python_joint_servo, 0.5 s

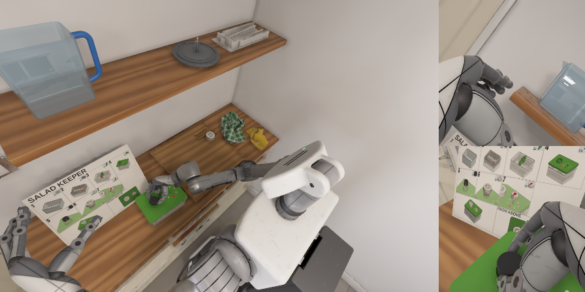R joints 29 12 -58 113 19 -64 72, 485 174 138, -21 58 -78, 94 33 -1, 20, tips 14 25 133, 17 75 135, 7 48 68, -11 46 60. L joints 8 57 75 136 -98 86 -93, 362 411 635, 77 -62 -15, -64 -73 -24, 104, tips 9 10 133, 25 -112 135, 6 -113 135, -11 -113 131. Torso joints 886. Base. Camera 91 331 1083, 35 -52 -78, -70 -70 15
right.servo_j([0.510, 0.214, -1.007, 1.969, 0.323, -1.119, 1.251])
right.gripper.move(0.020)
right.move_thumb(0.014, 0.025, 0.133)
right.move_index(0.017, 0.075, 0.135)
right.move_middle(0.007, 0.048, 0.068)
right.move_ring(-0.011, 0.046, 0.060)
left.servo_j([0.143, 0.993, 1.316, 2.379, -1.710, 1.500, -1.617])
left.gripper.move(0.104)
left.move_thumb(0.009, 0.010, 0.133)
left.move_index(0.025, -0.112, 0.135)
left.move_middle(0.006, -0.113, 0.135)
left.move_ring(-0.011, -0.113, 0.131)
torso.move(0.886)
base.move(0.000, 0.000, 0.000)

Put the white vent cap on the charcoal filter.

right.servo_j([0.670, 0.385, -0.961, 2.053, 0.641, -1.200, 1.061])
right.gripper.move(0.034)
right.move_thumb(0.013, 0.016, 0.134)
right.move_index(0.017, 0.085, 0.136)
right.move_middle(0.007, 0.048, 0.078)
right.move_ring(-0.011, 0.043, 0.069)
left.servo_j([0.143, 0.995, 1.318, 2.380, -1.709, 1.501, -1.615])
